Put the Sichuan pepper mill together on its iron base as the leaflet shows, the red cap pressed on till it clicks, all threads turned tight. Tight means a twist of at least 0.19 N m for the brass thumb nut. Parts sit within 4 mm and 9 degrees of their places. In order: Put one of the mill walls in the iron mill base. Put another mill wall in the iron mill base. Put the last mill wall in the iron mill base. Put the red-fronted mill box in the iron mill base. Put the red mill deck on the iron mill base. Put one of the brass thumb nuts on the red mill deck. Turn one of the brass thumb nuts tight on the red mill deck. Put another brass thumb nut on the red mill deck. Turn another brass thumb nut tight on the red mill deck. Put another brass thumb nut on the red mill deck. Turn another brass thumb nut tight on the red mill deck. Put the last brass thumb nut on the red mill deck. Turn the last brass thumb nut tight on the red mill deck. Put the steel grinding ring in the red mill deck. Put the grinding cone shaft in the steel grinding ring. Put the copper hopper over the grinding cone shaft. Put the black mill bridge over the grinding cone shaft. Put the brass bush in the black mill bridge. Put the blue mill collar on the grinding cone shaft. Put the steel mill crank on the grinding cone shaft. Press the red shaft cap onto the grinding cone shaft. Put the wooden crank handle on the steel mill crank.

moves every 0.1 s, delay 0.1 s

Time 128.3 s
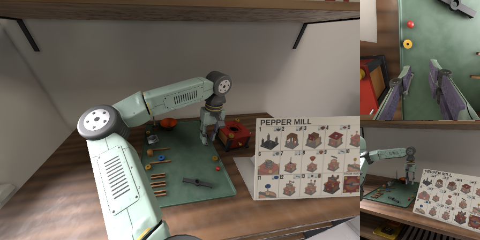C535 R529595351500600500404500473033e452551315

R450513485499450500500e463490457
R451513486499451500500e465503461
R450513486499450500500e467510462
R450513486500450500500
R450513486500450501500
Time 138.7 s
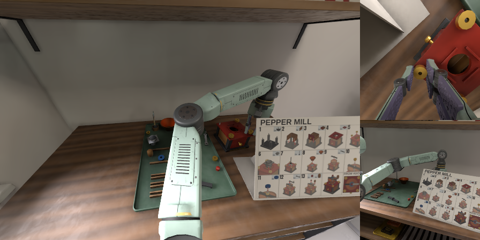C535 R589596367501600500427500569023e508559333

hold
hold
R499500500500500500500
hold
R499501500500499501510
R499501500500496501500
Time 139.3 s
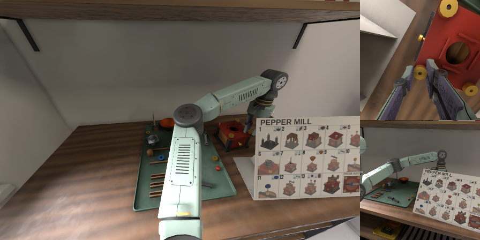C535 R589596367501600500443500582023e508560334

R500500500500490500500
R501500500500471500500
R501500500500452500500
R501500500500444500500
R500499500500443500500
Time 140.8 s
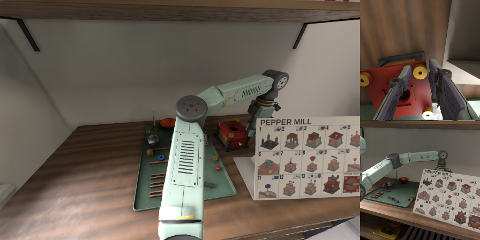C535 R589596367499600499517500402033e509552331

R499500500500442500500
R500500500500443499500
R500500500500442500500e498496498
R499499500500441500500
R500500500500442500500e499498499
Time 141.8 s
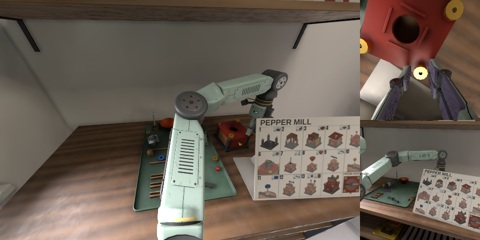C535 R589596367500600500570500571033e508548329

R500500500500442500500
R501499499500447500485
R501499500500465500500
R500500500500489500500
R499500500500520500500
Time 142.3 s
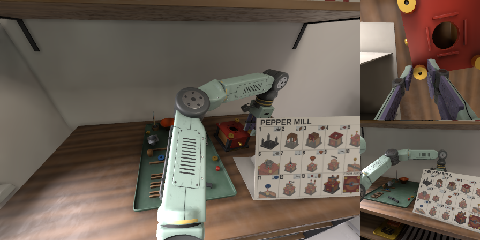C535 R589596367500600500493500600024e508544328

R499501501500544500500
R499501501500554500500
R500501501500555500500
R500501501500556500500
R500501500500555500500
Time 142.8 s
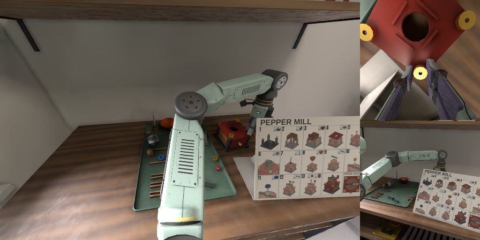C535 R589596367500600500569500572023e507548329

R500501500500556500500
R500501500500555500500
R500501500500556500500
R500501500500555500500
R500501500500556500500
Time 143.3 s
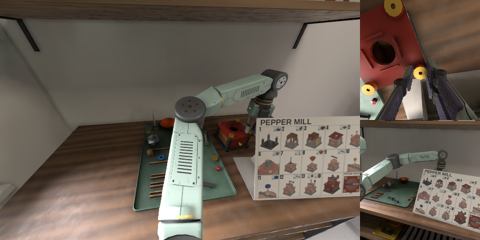C535 R589596368500600500597500477023e508552331

R500501500500556500500
R500501500500555500500
R499501500500555500500
R499501499500556500500
R499501499500555501500
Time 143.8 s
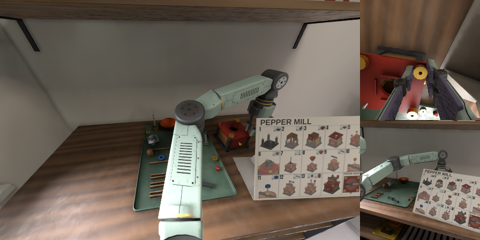C535 R589596368500600500529500404023e509556332

R499501499500555501500
R499501499500556501500
R499501500500556500500
R499501500500556500500e499501501
R499501500500556501500e499496499
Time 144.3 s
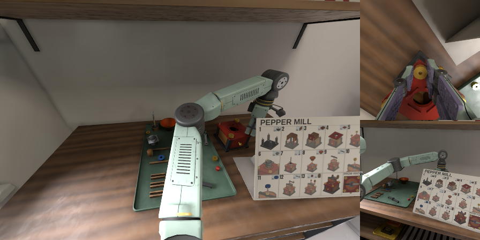C535 R589596367500600500433500426023e509559333

R498500500500555501500
R498500500500556500500
R498500500500555500500
R498501500500556501500
R498501500501556501500
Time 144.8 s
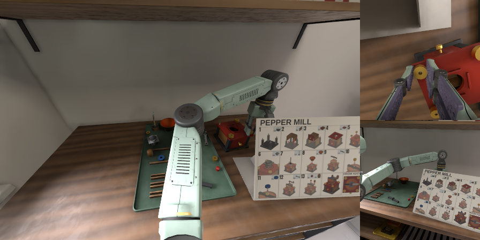C535 R589597367500600500402500520023e508560333

R498500500501555500500
R498500500500552500500
R498500500500533501500
hold
hold
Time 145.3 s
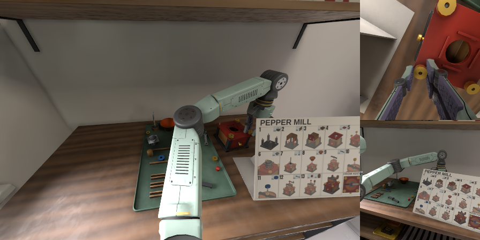C535 R589597367501600500447500585023e508562334

hold
R500500500500500500500
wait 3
R499500500500496500510
R499500500500489501500
R499500500500471501500
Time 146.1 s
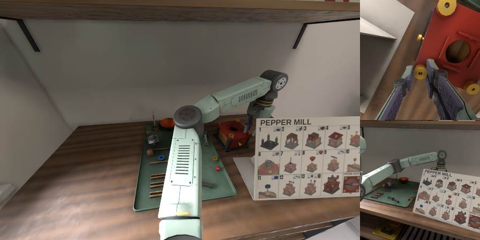C535 R589597367501600500444500583025e508562334

R500500500500452500500e498485496
R500500500500443500500
R500499500500443500500
R501500501500442500500
R501500501500442500500
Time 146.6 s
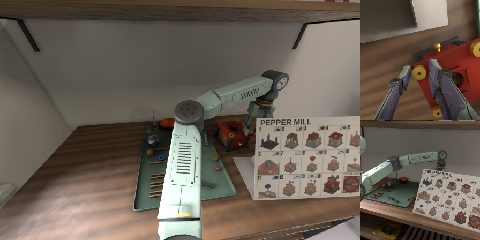C535 R589597367499600501400499506033e508556333

R500500500500441500500
R500500500500443499500
R500500501500442500500
R500500500500441500500
R501500500500442500500
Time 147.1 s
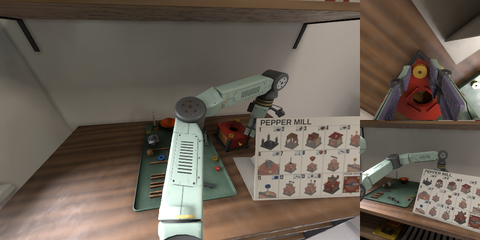C535 R589597367499600500449499414033e508553331

R500500500500442500500
R500500500500443500500
R499500500500442500500
R499500501501442500500
R500500500500442500500
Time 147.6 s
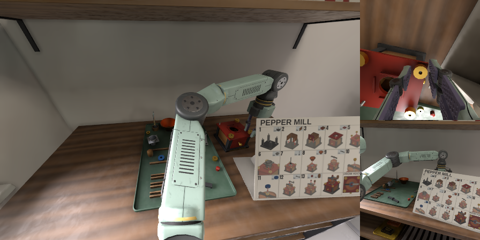C535 R589597367499600499553500415033e508549330

R500500500500442500500e499498499
R499499500500441500500e498505502
R499500500500442500500e498505502
R500500500500443500500
R500500500500443500500e499502501
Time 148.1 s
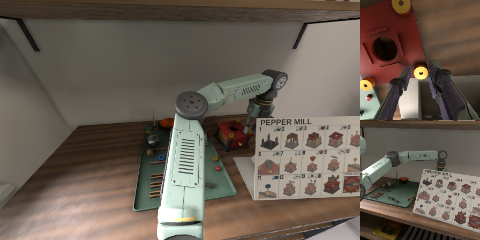C535 R589597367500600499600500509033e508548329

R500500499500443500500
R499501500500441500500e498498499
R499500500500442500500e500502502
R500500500500442500500
R500500500500446500485
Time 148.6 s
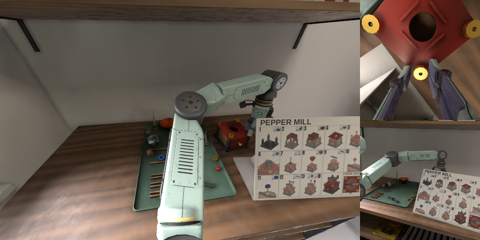C535 R589597367500600500539500592033e507548329

R500499499500465500500
R500499499500490500500
R500501501500522500500
R500501500500547500500
R499501501500558500500
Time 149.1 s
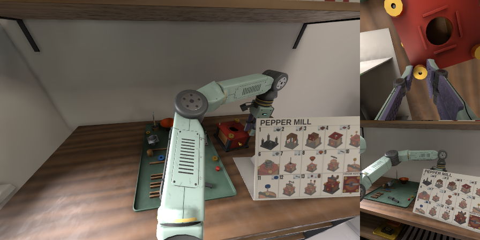C535 R589597367500600500521500598023e507546329

R499501501500560500500
R499501501500559500500
R499501501500560500500
R500501501500560500500
R500501501500559500500
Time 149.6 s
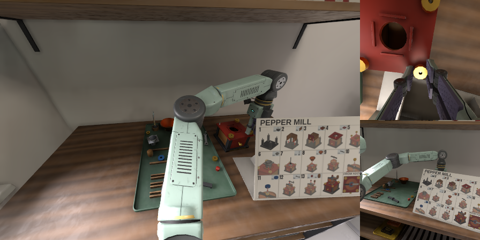C535 R589597367500600500597500524023e507551331

R500501501500558500500
R500501500500558500500
R500501500500559500500
R500501500500560500500
R500501500500558500500
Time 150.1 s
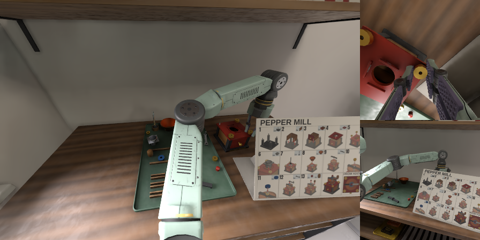C535 R589597368500600499565500424023e508556332

R499501500500559500500
R499501499500558500500
R499501499500560500500
R499501499500558501500
R499501499500560501500e499498499
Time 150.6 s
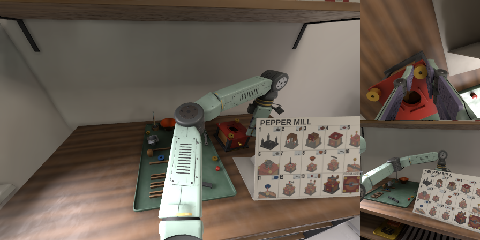C535 R589597367500600500461500408023e509559333

R499501499500559500500
R499501499500560500500
R498501499500559501500
R498501499500559501500
R498501500500560501500e498496499
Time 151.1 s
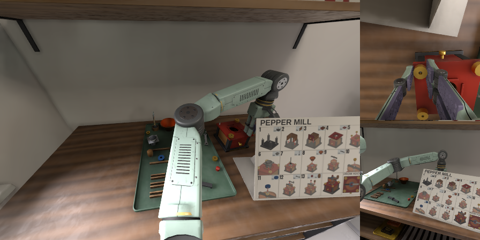C535 R589597367500600501400500494023e509560333

R498501500500558501500
R498501500500558501500
R498501500500555501500
R498501500500535501500
R498501500500512501500
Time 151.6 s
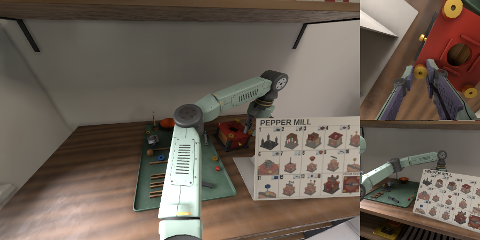C535 R589597367501600500444500583023e508560334

hold
hold
R500500500500500500500
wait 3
R499500500500496500510
R498500500500489500500
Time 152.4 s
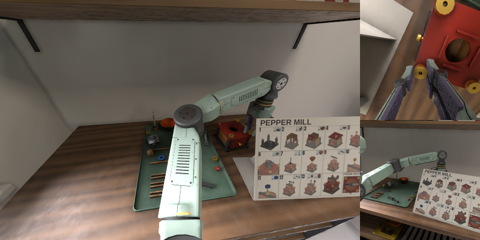C535 R589597367501600500448500586023e508561334

R499500500500471500500
R500500500500452500500
R501500500500444500500
R501500500500441500500
R501500500500441500500
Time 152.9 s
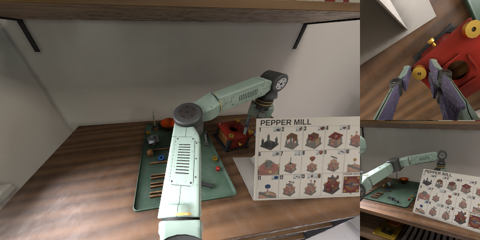C535 R589597367500600501408500538033e508559333

R500500501500443500500
R500500501500442500500
R500500500500442500500
R500500500500442500500
R501500500500443499500
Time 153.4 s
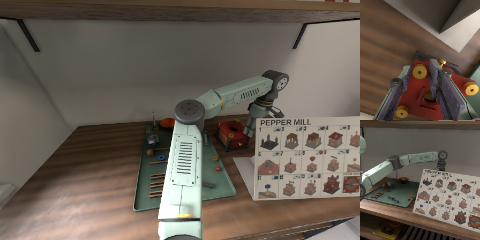C535 R589597367499600500424500435033e508555332

R500500501500442499500
R499500501500442500500
R500500501500442500500
R500500500500442500500
R499499500500442500500
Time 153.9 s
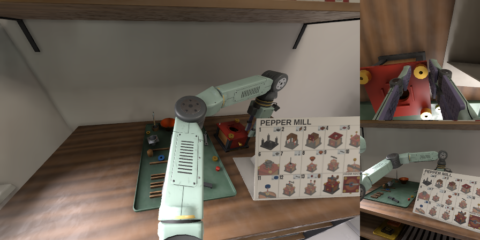C535 R589597368500600500523500403033e508551331

R499500500500442500500
R500500500500442500500
R500500500500443500500e498499499
R499500500500442500500
R499500500500441500500e498497499
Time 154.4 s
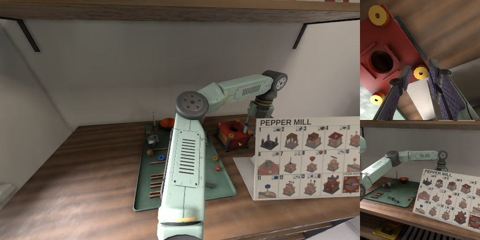C535 R589597368500600500597500474033e508548329

R500500499500441500500e498503501
R500500499500442500500
R499500500500441500500e499500500
R500499500500442500500e499503501
R500500499500442500500
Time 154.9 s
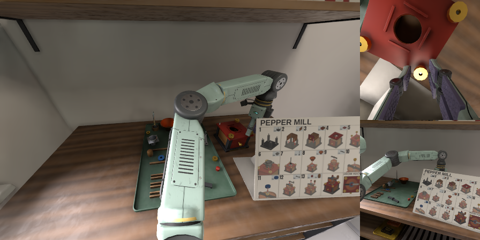C535 R588597367500600500567500574033e507547329

R500501500500445500485
R500500500500465500500
R501500500500490500500
R500500500500521500500
R500500500500547500500
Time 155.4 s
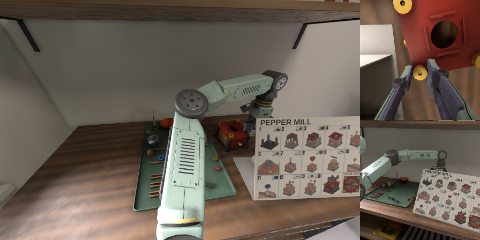C535 R589597367500600500499500600024e507546328

R500500500500558500500
R500500500500560500500
R500500500499559500500
R500500500499560500500
R500500499500559500500
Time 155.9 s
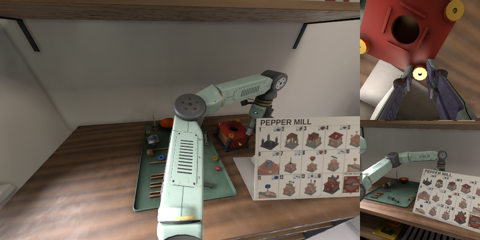C535 R589597368500600500583500555024e507550330

R499500499500558500500
R499500499500559500500
R499500500500559500505
R499500500500559500504
R499500500500558501500
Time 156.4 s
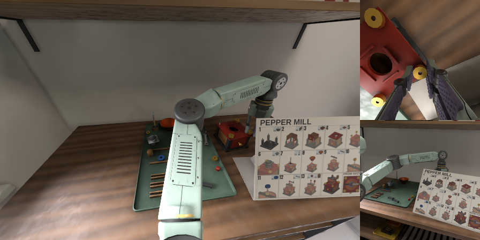C535 R589597367500600500586500449023e508555332

R499500500500559501500
R499500500500559500500
R499500500500559500500
R499500500500559500500
R499500500500558500500
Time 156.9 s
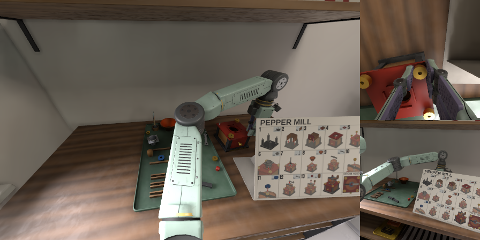C535 R589597367500600500493500400023e509558333

R499500500501559500500e499498500
R499500500501559500500
R499500500500559500500
R499500500500560500500
R499500500500559500500
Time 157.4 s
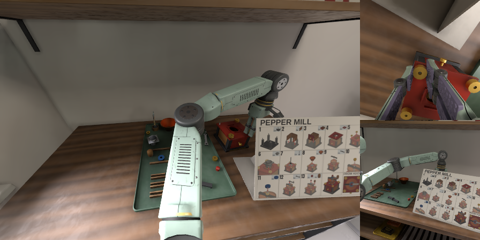C535 R589597367500600500408500461023e509559333

R499500500500560500500e499497500
R499500500500560500500e497492498
R499500500500559500500
R499500500500555500500
R499500500500535500500
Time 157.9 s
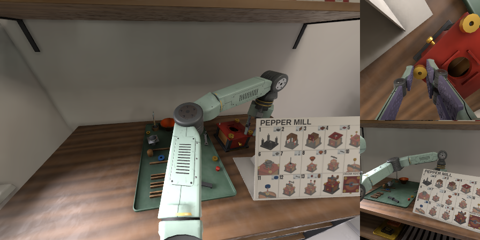C535 R589597367500600500423500564023e508559333

R499500500500511500500
R499500500500502500500
hold
hold
R499500500500496500510
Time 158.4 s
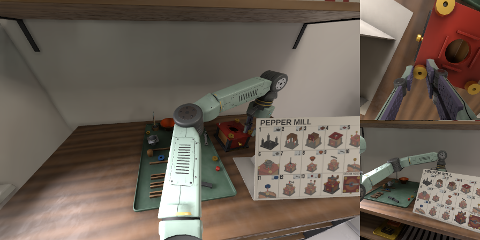C535 R589597367500600500448500585023e508560334

R499500500500489500500
R499500500500472500500
R501500500500455500500
R501500500500447500500
R501500500500445500500
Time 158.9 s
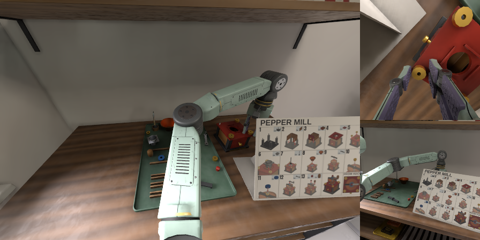C535 R589597367500600500419500558033e508559333

R500500500500446500500
R500500500500446500500
R500499500500445500500
R501500500500445500500
R501500500500446500500
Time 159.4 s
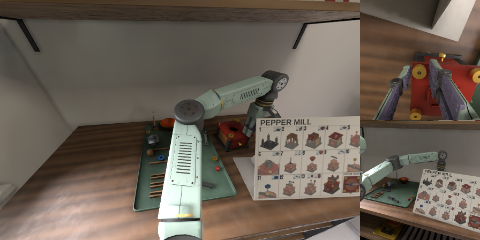C535 R589597367499600501408500460033e508555332

R500500501500446500500
R500499501500445500500
R500500500500446500500
R500500500500446500500
R500500500500445500500
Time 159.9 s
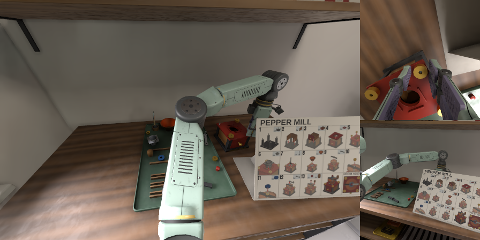C535 R589597367499600500486500401033e509552331

R499500501501445500500
R500500500501445500500
R499500500500446500500e498497499
R499500500500445499500
R499500500500445500500
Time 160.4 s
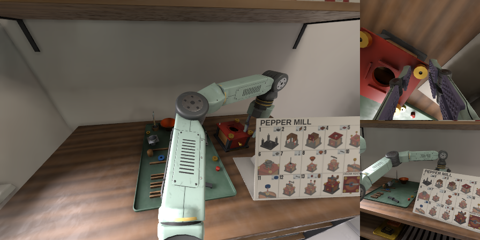C535 R589597368499600500577500436033e508548330

R500500500500448500482e500505502
R500499500500466500500
R499501501500490500500
R500500500500518500500
R499500500500541500500
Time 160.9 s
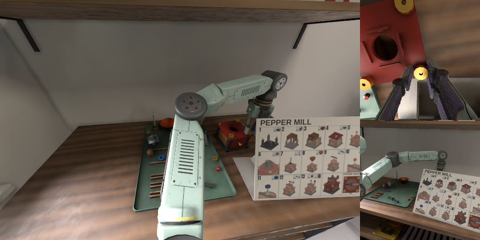C535 R589597368500600500600500501024e508549330

R499500500500551500500
R499500500500551500500
R499500500500552501500
R499500500500553501500
R499500500500552501500
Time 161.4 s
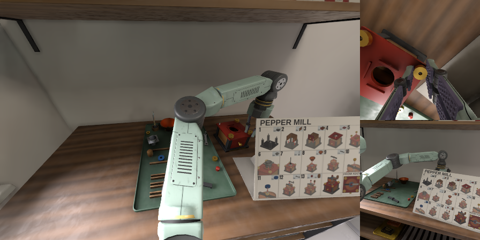C535 R589597368500600500565500424022e508553331

R499500500500552501500
R499500500500552500500
R499500500500552500500
R498500500500552501500
R498500500500553501500
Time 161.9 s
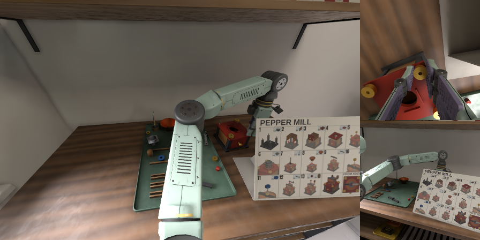C535 R589598367500600500475500403022e508556332

R498500500501553500500
R498500500501550500500
R498500500500539501500
R498500500500530501500
R498499500500524500500
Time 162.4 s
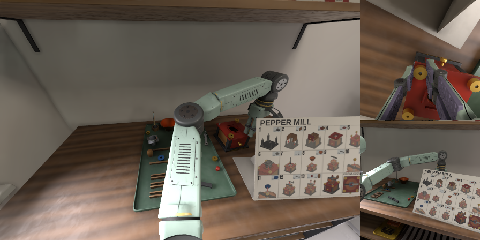C535 R589598367500600500409500458022e508559333

R499499501500523500500
R499499501500524500500
R499499500501522500500
R499499500501514500500
hold
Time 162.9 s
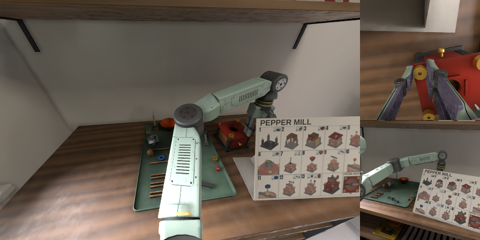C535 R589598367500600500400500498023e508560334

R499499501500503501500
hold
hold
R499499501501502500510
hold
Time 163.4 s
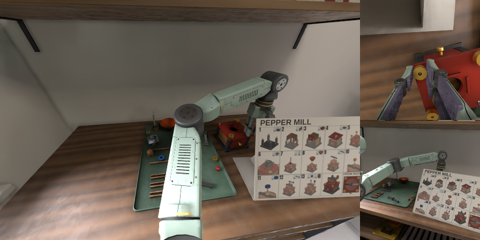C535 R589598367500600500400500502023e508560334

hold
hold
hold
hold
R500488499
